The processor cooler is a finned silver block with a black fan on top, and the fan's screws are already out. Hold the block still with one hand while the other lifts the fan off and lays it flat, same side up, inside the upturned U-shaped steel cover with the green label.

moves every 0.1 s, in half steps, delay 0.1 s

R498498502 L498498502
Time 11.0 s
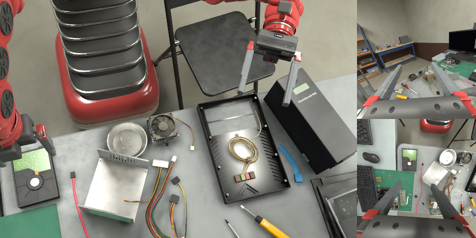C566 R446674302500600500596500528080e445606352 L558657332473507404404510527080e544679424

R511506506497504496500 L496504503502502498500
R529516513495510493500 L493512505505504495500
R553528523490518488500 L487522508511506492500
R573538531486526482500 L482532512514508489500
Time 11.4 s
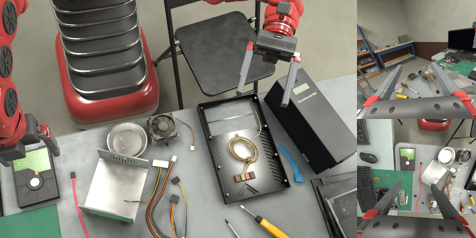C566 R449676303503600498597498525080e447608353 L558658332472509404405511529080e544679424

R571536529486526482500 L481532510514508489500
R551526523489520486500 L485524507509508492500
R529516515494512491500 L489514504507506495500
R520510508497508493500 L489510504506504497500
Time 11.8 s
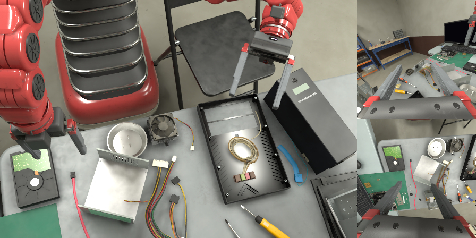C566 R460682307511599490599490512080e453614363 L555664333469517407407514534080e545679424

R518510509499508494500 L491510506505504495500
R520510508497508493500e502528512 L491510506505504495500e504500501
R518508507497510493500e494550511 L493510505505504495500e504498499
R514502499495512493500e476574504 L493510503506504497500e504498499
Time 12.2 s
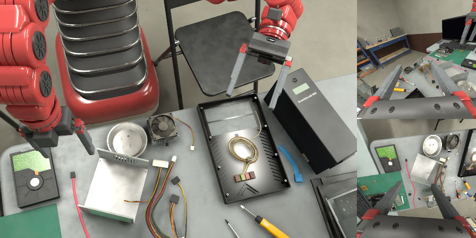C566 R464684308515598488599486507080e454616366 L554666334467521408408515536080e545679424

R520506507497510493500e455586498 L491510504506504497500
R534520518498514488500e441594499 L485522507509508494500
R554534537503520481500e430594505 L478534510512512490500
R563540545508530476500e438580506 L474546515518516486500
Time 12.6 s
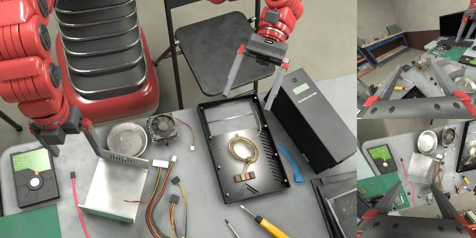C566 R468686309518597484598481500080e448629367 L552669335465526410410516540080e546678424

R561536545511534473500e450562503 L473550517519518484500
R557532542515536473500e464548503 L471552518520520486500
R552528539520536474500e472540501 L472552515518522486500
R548526538522536476500e477538498 L470552516518522488500
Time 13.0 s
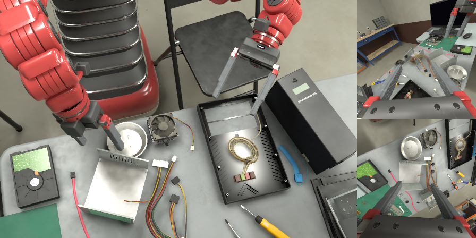C566 R479693317529595486593469479080e439641369 L548678337458539418416518551080e547678424

R544520537522534476500e481536495 L471552518518524488500e524494496
R540520537524534477500e483536495 L469554518518524488500e526496497
R537520536527532479500e485536495 L471552518516524489500e528496497
R535518536529532480500e490536492 L471550518517524491500e523492494
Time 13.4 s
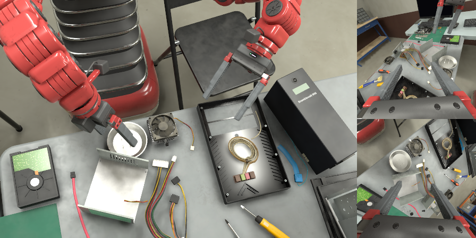C566 R487698323539592491581462456080e434648369 L543688340450550429426518565080e551678423

R535518536529530480500 L471550520517524491500e520490488
R531516537531530482500 L471550520517526493500e520488486
R531516537532530484500 L471550520515526493500e515488483
R531516537532528486500 L471550520513526493500e510490478
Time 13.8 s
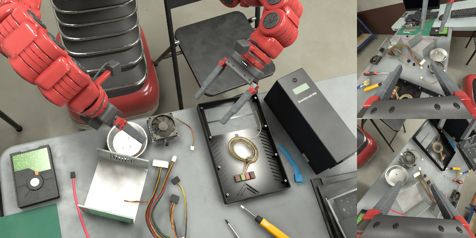C566 R493701329548588499567463435080e433653369 L538698343443559442437514577080e554676422

R531516537532528486500 L471550520513526495500
R531516535534528487500 L469550520514528497500
R529516535534528487500 L471548520514528497500
R531516535534526487500 L471548520514528497500
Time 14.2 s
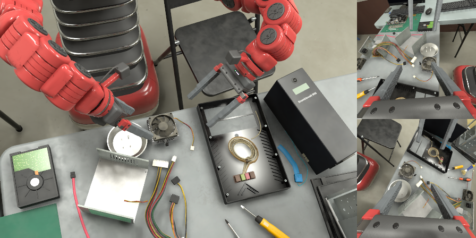C566 R499704335555583508551474418080e432657369 L533707346436564457451509587080e555675419

R529516537535526489500 L475546517512526498500
R529514535535524489500 L475540517510524500500
R526512532533524492500 L479536516508520500500
R523508526527520493500 L482526514506516501500
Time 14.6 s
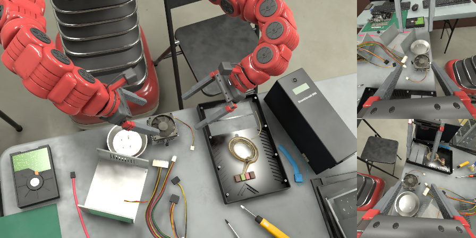C566 R505707341562577516536489407080e433661371 L528715349431566472465503594080e555674413

R516504519521514494500 L488518510506512499500
R508502513511508496500 L491508506504508499500
hold
hold
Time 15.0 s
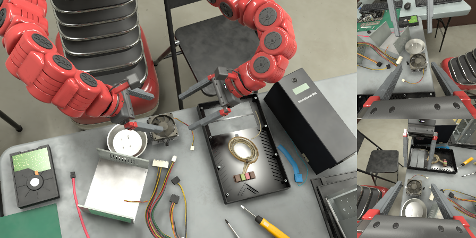C566 R507709344566573519528500404080e433664371 L526718350429567479472500596080e554673409

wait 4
R496496503 L498496502
hold
hold
hold
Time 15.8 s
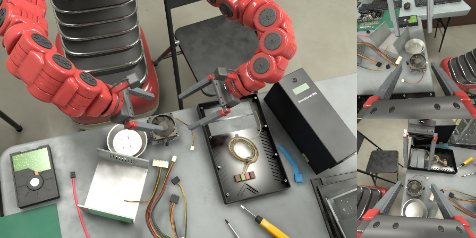C566 R507709345566573519528500404080e433664371 L526718350429567479472500596080e554672409

hold
R498506502e506508497 L498506502e500506498
R498520502e506522497 L498520502e502522498
R498540502e506542497 L498540502e497546494
R500552502e506554497 L500548500e499554496
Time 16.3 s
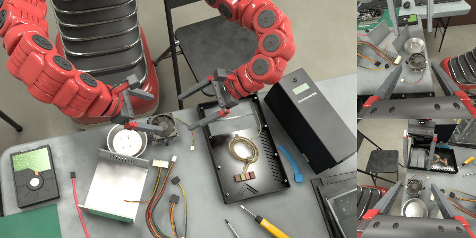C566 R507711345566573519528500404080e433665372 L526722351429567480472499596080e554674409

R500554502e506556497 L504542497e504550499
R498546500500500500500e504550497 L500540500e508548500
R496528501 L498528500
Le513514504
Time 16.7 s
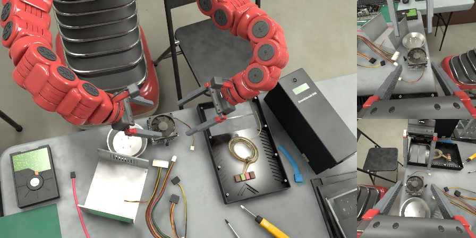C566 R507721345566573519528500404080e433675372 L526730350429567479472500596080e552683408

Le515502503
R498498502 L498498502e515500505
Le515502505
Le515502505
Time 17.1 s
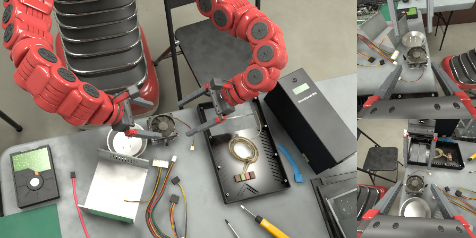C566 R507721345566573519528500404080e433677371 L526731350429567479472500596080e552685408

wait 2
R500500502 L498500500
R503512504 L494516501
R507528507 L490534502
R508542511 L484548501498500500500
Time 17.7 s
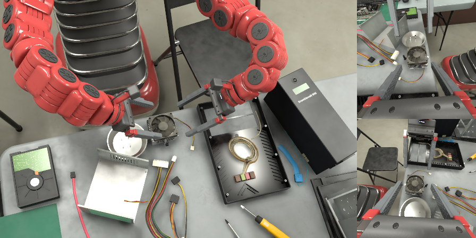C566 R508722345566573519528500404080e433677372 L526732350429567479472500596080e552685408

R510550510 L482550499
R508548511 L479544498
R508542509 L479536498
R505536505 L479526496
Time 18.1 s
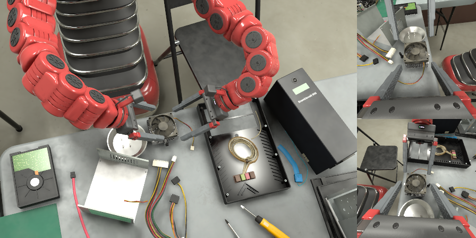C566 R510730346566573520529500404080e435682373 L523740350428567479472500596080e550689408

R505530505 L481520497500500498492
R503526504 L487512498
R503520504
R500512502 L498500500500498500492
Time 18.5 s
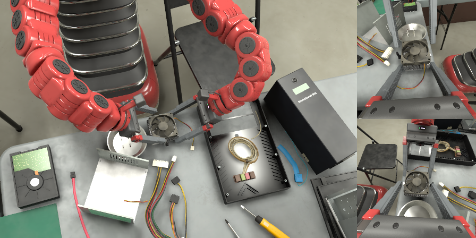C566 R511737347566573520528500404080e437685374 L520745349429567479472500596072e548691407

hold
L498498502500500500492
R498498500500500500492 L500498502500500500500
hold
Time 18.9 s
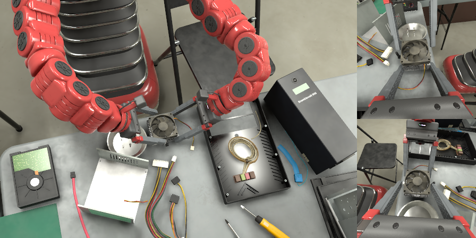C566 R511738347566573519528500404080e437686375 L520745349429567479472500596068e547691408

hold
R498498502500500500492
hold
L498498500
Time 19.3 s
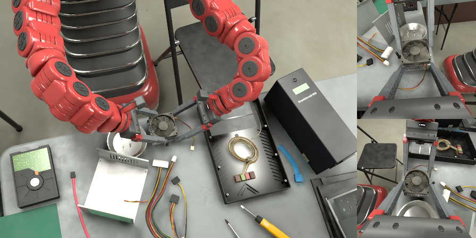C566 R511738347566573520528500404069e437686374 L520745349429567479472500596068e548691408

hold
R498498502500500500492
hold
hold
R498476500
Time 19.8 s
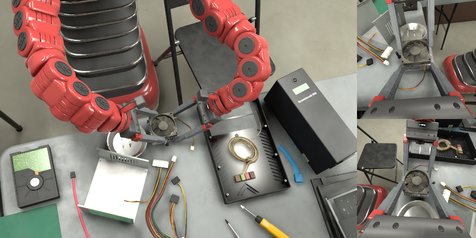C566 R511738347566573519528500404069e437686374 L520745349429567479472500596068e548691408

R498450500
R500416500
R500396502
R500380500
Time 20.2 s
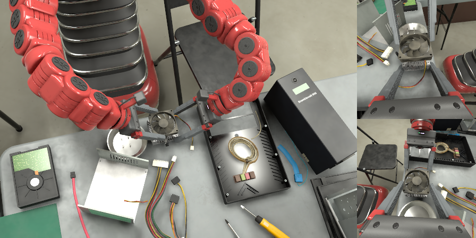C566 R511731347565573519528500404069e436683374 L520745349429567479472500596068e548691408

R498370500
R495368497502500500500
R490370488500504500500
R471386467500510502500e490438469
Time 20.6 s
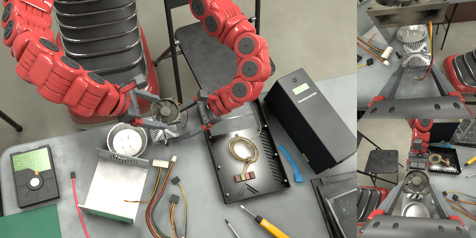C566 R511710347566573519528500404069e434672370 L520745349429567479472500596068e548691408

R452412442500518502500e480450469
R431444415500526502500e470464469
R420474401500530502500
R417492395498534502500
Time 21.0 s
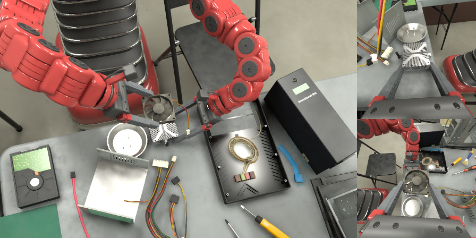C566 R504694338566574513519500402069e431662365 L520745349429567479472500596068e548691408

R415502396498534500500
R416508398498534500500
R416512398500534498500
R422520401498532498500
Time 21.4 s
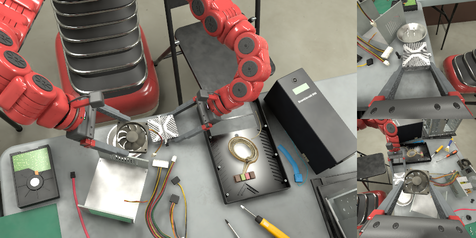C566 R488694317567574499497501400069e424658362 L520745349429567479472500596068e548691408

R428534410498530498500
R447560435498522498500
R464576458498514498500
R484574481
